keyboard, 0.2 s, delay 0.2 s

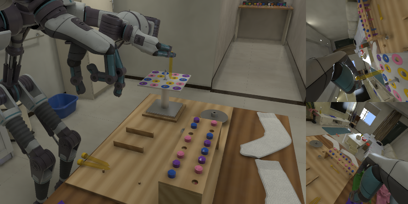R -128 224 514, 1 100 0, 98 -1 -19, 46, tips 21 12 153, 22 103 155, 9 54 93. L 64 264 953, 79 38 49, -53 0 85, 6, tips 22 -40 153, 24 -76 155, 9 -56 78. Base. Camera 571, 0 45 89, 100 1 0

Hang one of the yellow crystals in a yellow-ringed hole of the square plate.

R> x1 L> x6
